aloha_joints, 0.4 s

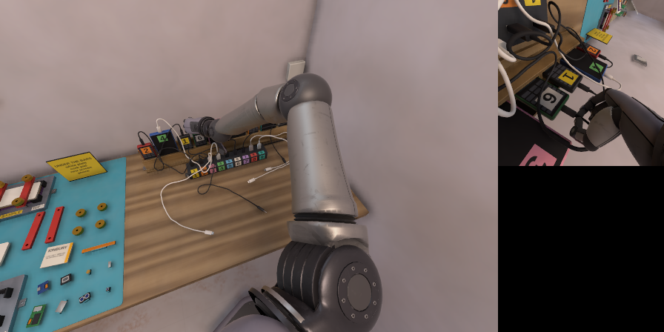R joints 122 44 18 88 -25 24 -97, 662 -333 999, 69 -56 -46, 63 78 1, 0, tips 14 32 90, 16 43 91, 6 38 53, -8 36 47. Torso joints 819. Base. Head -45 51. Camera 105 -55 1486, 45 -44 -78, -70 -71 0
[2.130, 0.771, 0.307, 1.530, -0.433, 0.427, -1.685, 0.00, 0.014, 0.032, 0.090, 0.016, 0.043, 0.091, 0.006, 0.038, 0.053, -0.008, 0.036, 0.047, 0.819, 0.000, 0.000, 0.000, -0.781, 0.892]

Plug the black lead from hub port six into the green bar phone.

[2.136, 0.765, 0.300, 1.531, -0.425, 0.427, -1.688, 0.08, 0.015, 0.026, 0.091, 0.015, 0.054, 0.091, 0.006, 0.037, 0.061, -0.008, 0.033, 0.055, 0.819, 0.000, 0.000, 0.000, -0.778, 0.892]
